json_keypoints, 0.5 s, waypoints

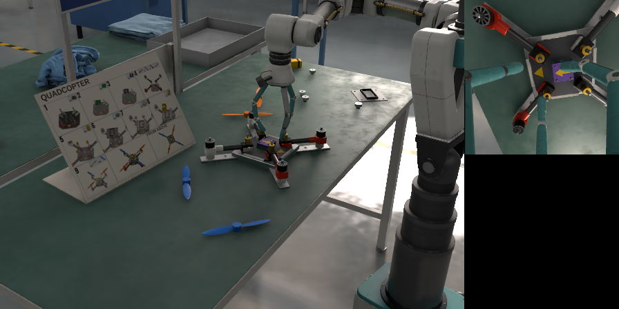R 406 198 104, 1 0 -100, 88 -47 0, 64, tips 0 -38 199, 33 19 199, -33 20 199. Base. Camera -513 1300 817, 62 -62 -49, -71 -71 0
{"arm": {"points": [405.3, 198.2, 223.8, 368.8, 218.0, 103.6, 443.2, 178.9, 104.0], "thumb": [0.0, -38.2, 198.9], "index": [33.4, 19.0, 199.3], "middle": [-33.3, 19.5, 199.2]}, "base": [0.0, 0.0, 0.000]}

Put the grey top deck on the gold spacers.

{"arm": {"points": [427.9, -16.3, 226.4, 391.8, 5.8, 106.5, 463.6, -38.4, 106.4], "thumb": [0.0, -38.4, 198.9], "index": [33.7, 19.1, 199.3], "middle": [-33.2, 19.4, 199.2]}}
